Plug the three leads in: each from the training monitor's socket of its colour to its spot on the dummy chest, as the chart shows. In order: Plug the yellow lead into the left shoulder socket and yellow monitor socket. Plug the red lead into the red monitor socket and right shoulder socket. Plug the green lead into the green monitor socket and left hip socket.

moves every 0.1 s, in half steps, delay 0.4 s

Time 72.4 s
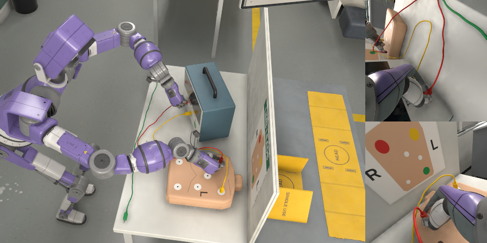C551 R553816459555562556562515423005t511533624i516562626m507545562r489543556e439785429 L513826551551573545476462589005t514466624i516437625m507455563r490457556e442774610

Rm500500503r500500504 Li500501500m500500506r500500504
Rt501500500i500499500m500500502r500500502 Lm500500502
Ri500499500m500500502 Li500501500m500500502r500500501
Lm500500502r500500501
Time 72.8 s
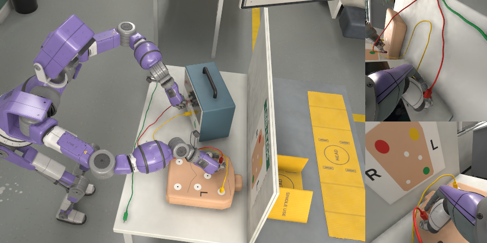C551 R552816459555562556562515423017t514525624i515569625m507544570r490540564e438785429 L512826551551573545476462589016t515475624i515430625m507457570r490460563e442774610

R497498497m500500502r500500501 L499498498
R492492491t500500501m500500502 L496494495
R483484483 L489486491
R474474475497498503500m500500502 L484478487
R461464470491496505500 L478472490500496500500
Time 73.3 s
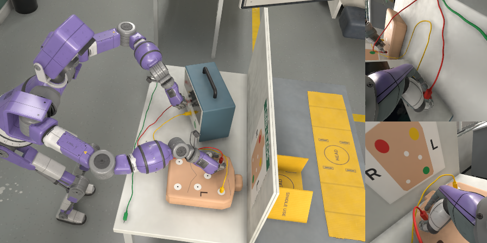C551 R552816459555562556562515423017t515525624i515569625m507544572r490540565e438785429 L512826551552573545476462589016t515475624i515431625m507457574r490460566e442773610

R452456465485492507500 L475472495499492498500
R445454463479490510500 L474476509497488497500e487486516
R439452463474486512500 L471482525496482495500e480490523
R437458467470484515500 L472490537495478494500e472496529
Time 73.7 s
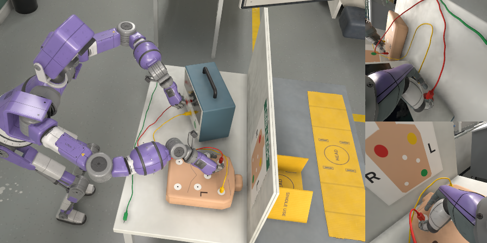C551 R547811455553564555562514423017t515525625i515569625m507543574r490540566e435783422 L509822549551573545475462589016t515475624i515431625m507457574r490460566e442772611

R436464468469482516500 L472494545494476492500e466498534
R436476468467482517500 L473496549495474494500
R439486468468482514500 L473494549495474494500
R441494468468482514500 L473494549495474494500
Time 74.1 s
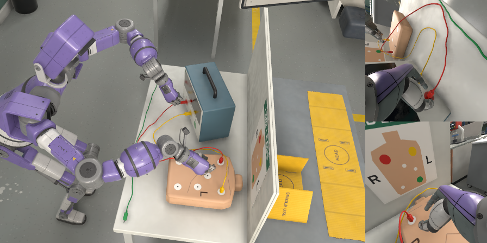C551 R535802447544577547568506427017t515525625i515569625m507543574r490540566e428776412 L504818553548572549464466587016t515475624i515431625m507457574r490460566e438770615

R440502470469484516500 L473496549494474492500
R441502471467484517500e473476478 L473496552494472492500
R441506471466482516500 L473496552494472492500
R441506471468482514500 L475494550495474494500
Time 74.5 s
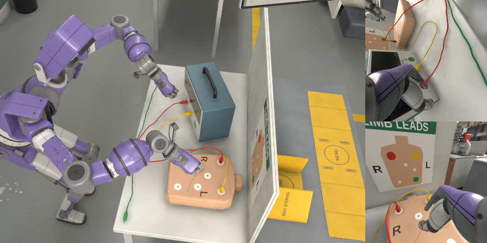C551 R523799441532588534575498434017t515525625i515569625m507543574r490540566e422771405 L499817562543572554449471581016t515475624i515431625m507457574r490460566e431770621

R440506470469484516500 L475496548495474494500
R440506470469484516500 L475498550495474494500
R440506470466484516500 L479504552494474492500
R441506471468484514500 L482508552494474492500
